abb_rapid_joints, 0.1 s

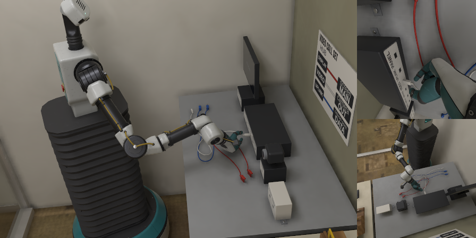R joints 15 43 88 65 -58 144, 580 -430 60, 88 46 -10, -6 -10 -99, 10, tips 15 29 124, 15 65 125, 7 43 74, -10 40 66, -22 38 59. Torso joints 319. Base. Camera -130 -1701 1192, 26 78 -57, 92 -38 -10
MoveAbsJ [14.7,43.1,87.8,65.4,-57.7,143.9], vmax, fine, tool0;
g_MoveTo 9.6;
Set_thumb [15.1,29.2,124.0];
Set_index [15.2,64.5,125.2];
Set_middle [6.5,43.1,74.2];
Set_ring [-9.7,40.1,65.8];
Set_little [-21.6,38.5,59.5];
Set_torso [319.3];
Set_base [0.0,0.0,0.0];

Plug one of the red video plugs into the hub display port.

MoveAbsJ [11.0,47.0,97.0,58.8,-61.5,151.1], vmax, fine, tool0;
g_MoveTo 9.8;
Set_thumb [15.2,29.0,124.0];
Set_index [15.1,64.7,125.0];
Set_middle [6.4,43.5,73.7];
Set_ring [-9.7,40.3,65.8];
Set_little [-21.5,38.5,59.6];
